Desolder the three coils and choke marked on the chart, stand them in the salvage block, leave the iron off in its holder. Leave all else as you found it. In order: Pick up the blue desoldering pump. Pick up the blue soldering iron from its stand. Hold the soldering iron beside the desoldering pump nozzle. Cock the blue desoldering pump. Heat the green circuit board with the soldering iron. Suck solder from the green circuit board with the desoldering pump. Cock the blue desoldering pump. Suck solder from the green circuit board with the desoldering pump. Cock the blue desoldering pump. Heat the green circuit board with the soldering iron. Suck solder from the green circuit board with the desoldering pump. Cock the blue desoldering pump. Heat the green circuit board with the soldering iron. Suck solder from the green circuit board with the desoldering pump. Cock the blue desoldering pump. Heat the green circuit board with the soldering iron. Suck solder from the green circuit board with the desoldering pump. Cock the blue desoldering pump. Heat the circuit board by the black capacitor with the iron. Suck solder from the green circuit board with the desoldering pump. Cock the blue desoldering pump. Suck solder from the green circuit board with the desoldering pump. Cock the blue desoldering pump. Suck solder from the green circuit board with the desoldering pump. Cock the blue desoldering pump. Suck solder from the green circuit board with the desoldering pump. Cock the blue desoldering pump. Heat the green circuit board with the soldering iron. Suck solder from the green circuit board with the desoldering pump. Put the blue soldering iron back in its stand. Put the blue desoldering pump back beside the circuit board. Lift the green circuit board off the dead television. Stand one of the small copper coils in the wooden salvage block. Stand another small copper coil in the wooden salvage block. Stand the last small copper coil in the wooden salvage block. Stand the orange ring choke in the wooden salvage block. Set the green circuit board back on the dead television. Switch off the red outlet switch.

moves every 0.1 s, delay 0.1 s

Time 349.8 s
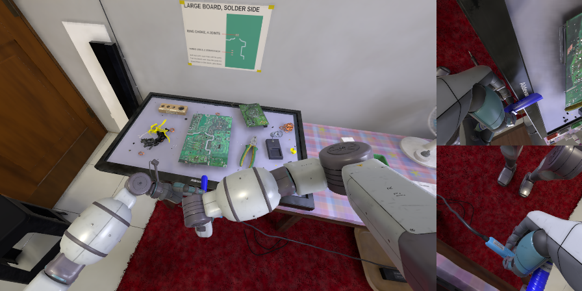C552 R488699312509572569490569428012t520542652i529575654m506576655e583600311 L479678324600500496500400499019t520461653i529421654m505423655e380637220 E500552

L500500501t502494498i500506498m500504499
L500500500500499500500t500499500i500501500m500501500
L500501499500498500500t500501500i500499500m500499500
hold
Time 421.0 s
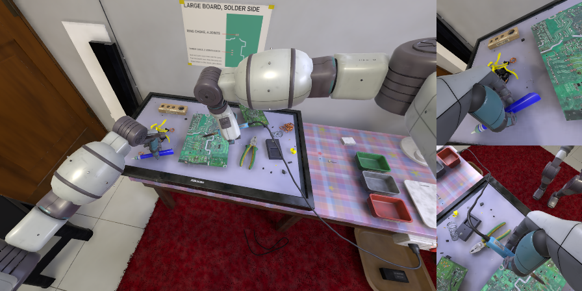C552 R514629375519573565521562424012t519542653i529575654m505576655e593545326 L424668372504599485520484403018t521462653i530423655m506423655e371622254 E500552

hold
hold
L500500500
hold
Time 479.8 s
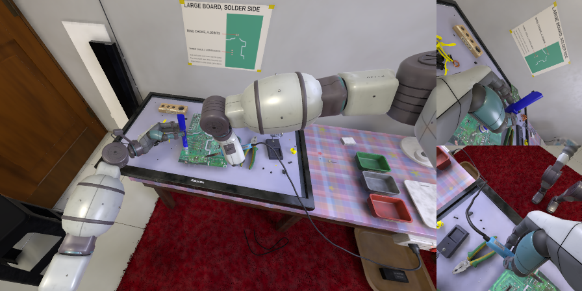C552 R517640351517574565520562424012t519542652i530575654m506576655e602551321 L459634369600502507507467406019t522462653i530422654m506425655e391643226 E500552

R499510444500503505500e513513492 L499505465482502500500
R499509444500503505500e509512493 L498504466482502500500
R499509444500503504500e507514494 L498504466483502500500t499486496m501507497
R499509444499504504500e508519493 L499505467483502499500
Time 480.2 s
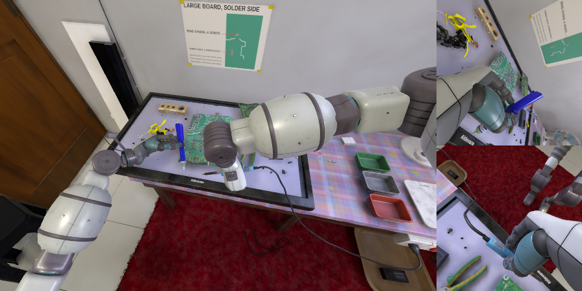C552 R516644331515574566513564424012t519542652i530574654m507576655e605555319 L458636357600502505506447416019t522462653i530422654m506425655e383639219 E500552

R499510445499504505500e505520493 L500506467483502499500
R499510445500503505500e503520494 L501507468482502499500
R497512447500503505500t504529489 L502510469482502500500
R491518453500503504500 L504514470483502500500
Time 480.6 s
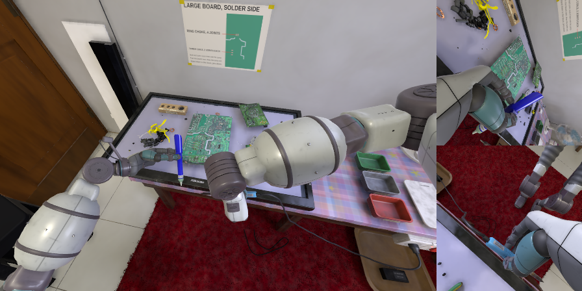C552 R516648306513575565505565424012t519542652i530574654m507576655e607565316 L458639341600502503504426433019t521463653i530422654m506425655e374633210 E500552

R484525462500503504500 L507518471483502500500
R476533470500503504500 L510524472482502499500
R471537476500503504500 L513526474482502499500
R468540478500502504500 L514528474483502499500
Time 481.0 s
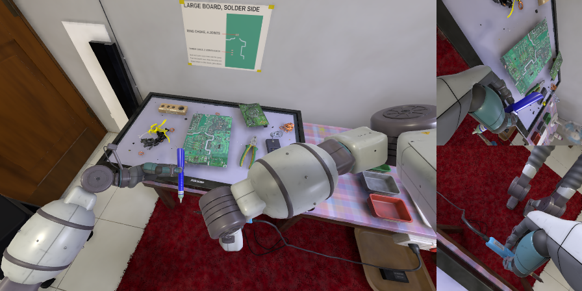C552 R510657293512575565498566425012t519542652i530574654m507576655e601576316 L461645331600502502503413450019t521462653i530422654m506425655e371631207 E500552

R468541479500502504500t505529489 L514528475483502500500e503501496
R469542479500502504500 L514529475483502500500
R470541480500502504500 L515528476483502500500
R474542484500502503500e475531490 L516528477484502500500
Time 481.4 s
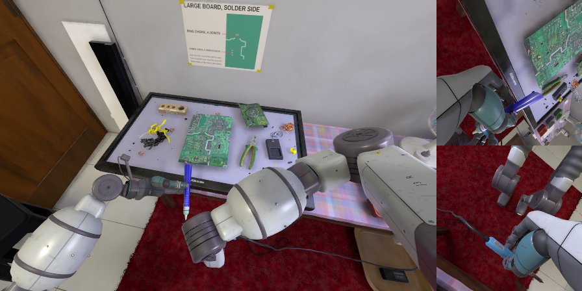C552 R497674284511575565492566425012t520542652i530574654m507576655e588592313 L466657321600501499501404472019t521463653i530422654m506425655e372632204 E500552

R479543489500501503500e480526490 L516527480487501500500
R485545496 L517525484491501500500
R491543500 L518523488494501500500
R496528510 L519520492
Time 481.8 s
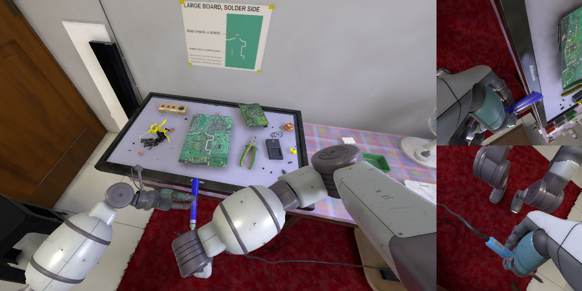C552 R488694280510575565489566426012t520542653i530574654m507576655e578606308 L474669311600500498499400492019t521463653i530422654m506425655e376634203 E500552

R500511520 L517520494
R501501527 L512518497
R501499528t506529489 L506515499
R500499519 L502509500
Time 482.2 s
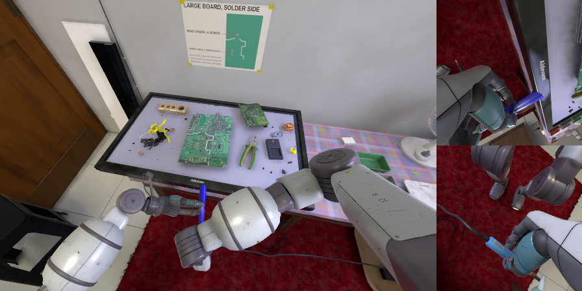C552 R487699287510576565489566425012t520542653i530574654m507576655e579604309 L480676309600499497499400493019t521463653i530422654m506425655e380637203 E500552

R500500508 L500504500
hold
hold
hold
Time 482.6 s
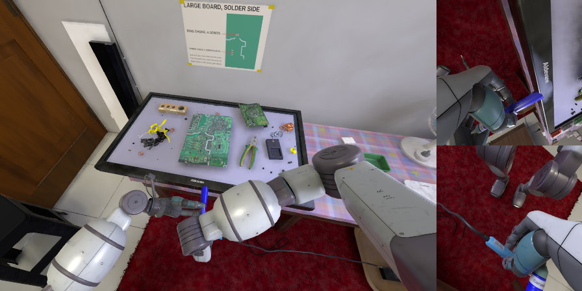C552 R488699291509576565489565425012t520542653i530574654m507575655e580603309 L480678309600500497499400493019t521463653i530422654m506425654e381637203 E500552

R500500508 L499501502498499501500
R500500516 L498502505497499502500
R501500520 L498501506496499503500i499508498m500508496
R501500517 L500500506497499503500
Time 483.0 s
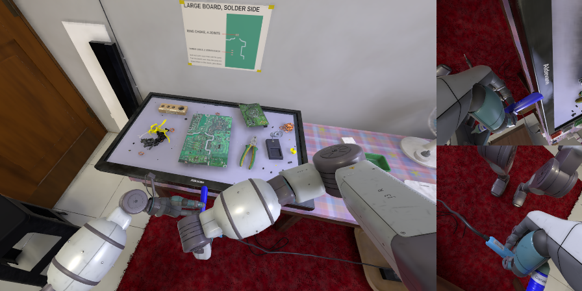C552 R488699295509576565489565425012t521542653i530574654m507575655e580601310 L479679311600501498501400496019t521463653i530422654m506425654e380637205 E500552

R501499514 L501499506
R500499512 L501499507
R500500514 L500499510
R501501517e500492505 L500499513
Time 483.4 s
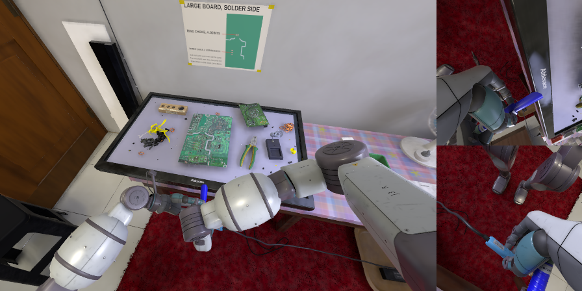C552 R488699300509575565489566425012t521542653i530574654m507575655e581600311 L480679313600504499504400498019t521462653i530422654m506425654e381638208 E500552

R501501520t506530488 L501499515
R501501522 L501498516
R501501522 L501498516
R502501521 L501498515
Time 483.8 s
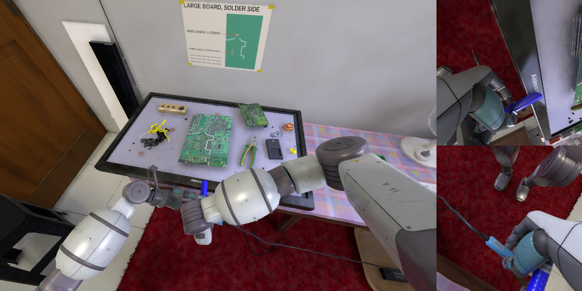C552 R488699306509574566489567426012t521542653i530574654m507575655e581597313 L480678319600504498504400498019t521462653i530421654m506424654e382639213 E500552

R502501519 L501499512
R501501517 L501499509
R501501514
R502502512t504529488i499482493 L500499503499500500500
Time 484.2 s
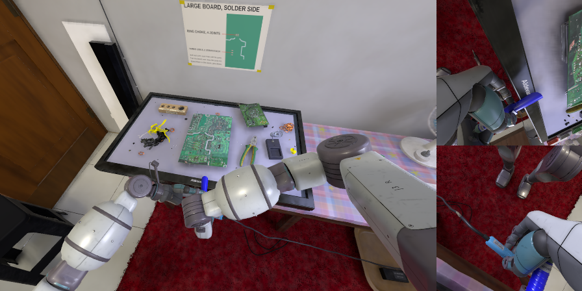C552 R488699311509573567489568427012t521542653i530574654m507575655e581596314 L480678323600504498504400498019t521462653i530421654m506424654e383639216 E500552

R502502510
hold
hold
hold
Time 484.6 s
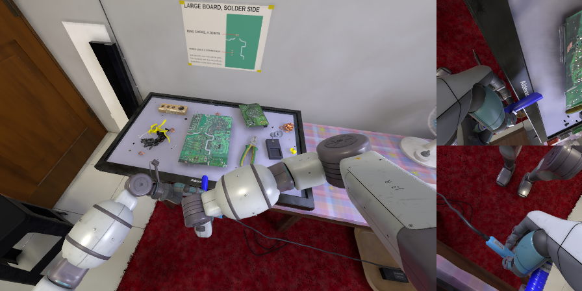C552 R488698312508573568490569428012t521542652i530575654m507575655e581596314 L480678324600504498504400499019t521462652i530421654m506424654e383639217 E500552

hold
L501500500500500498500t500493498i500505499m500505498
L500501500499500497500t500499500i500501500m500501500
L500502500t500501500i500499500m500499500
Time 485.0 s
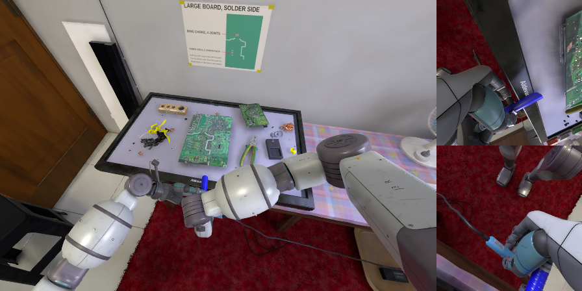C552 R488698312508573568490569428012t521542652i530575654m507575655e581596314 L480678323600503498503400498020t521462653i530421655m505423654e384640217 E500552

L500502500499500498500
Lt500501500m500499500
L500501499499500499500i500501500m500499500
L500501500t500502500i500499500m500497500
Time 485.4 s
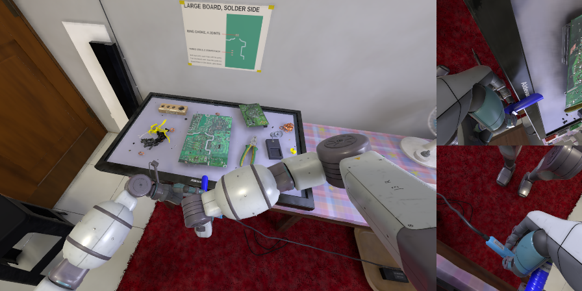C552 R488699312508572568490569428012t521542652i530575654m507575655e581596314 L480679323600500498500400499024t521464653i530418655m505422654e384640217 E500552

Li500499499
Lm500499500
Lt500500499
Lt500499500
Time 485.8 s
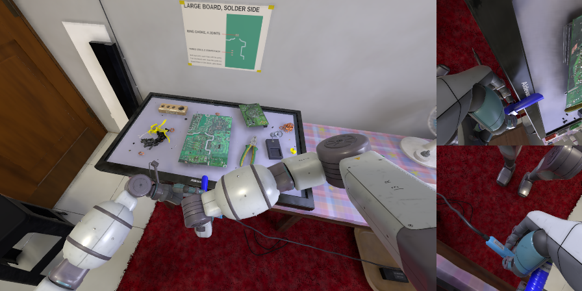C552 R488699312508572569490569428012t521542652i530575654m507575655e581596314 L480679323600500498500400500027t521466653i530417654m505419654e384640217 E500552

L500502501
hold
Li500501500m500499500
hold
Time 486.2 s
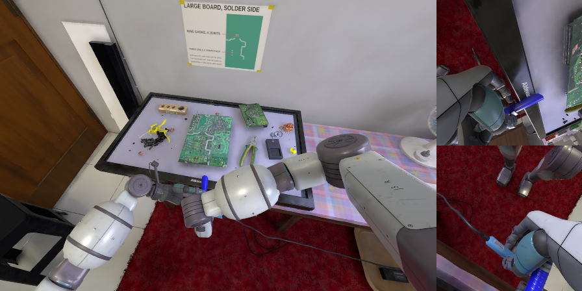C552 R488699312509572569490569428012t521542652i530575654m507575655e581596314 L480679323600500498500400500027t521465653i530417654m505419654e384640217 E500552

hold
Lt501501500i500501500m500504500
Li500503500m500505500
Lm500505500
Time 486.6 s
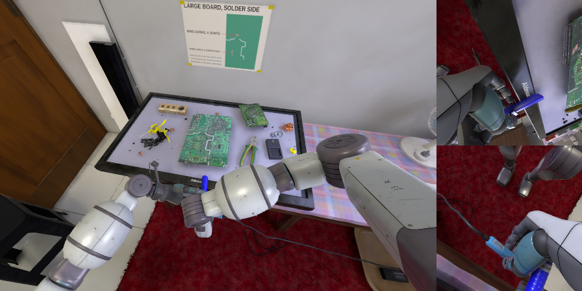C552 R488699312509572569490569428012t521542652i530575654m507575655e581596314 L480679323600500498500400500026t521466653i530418654m505421655e384640217 E500552

Li500499500m500505500
Lm500505500
Lt500497500i500501500m500501499
Li500503500
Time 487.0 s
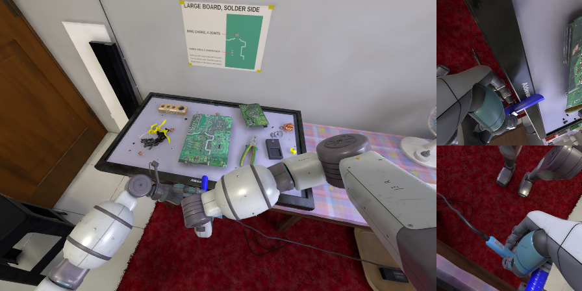C552 R488699312508572568490569428012t521542652i530575654m507575655e581596314 L480679323600500498500400500025t521466653i530418654m505425655e384640217 E500552

Lt500496500m501501499
Lm501503499
Lt500497499i500503499
hold
